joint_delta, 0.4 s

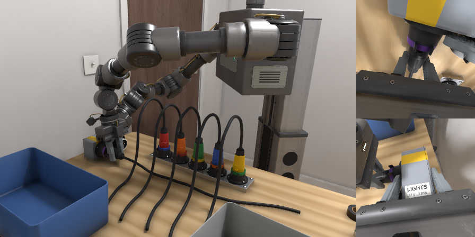R joints 39 21 -55 91 -30 -30 -129, 608 5 64, 54 64 -55, 76 -65 0, 66. L joints 89 -3 -127 63 -66 20 -63, 551 99 34, -15 13 -98, -66 -75 0, 32. Torso joints 771. Base. Camera 449 1031 496, -12 -94 -33, -99 12 2

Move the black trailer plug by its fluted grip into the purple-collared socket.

R499497499494507499497513 L500497500491502504495517 B500500500
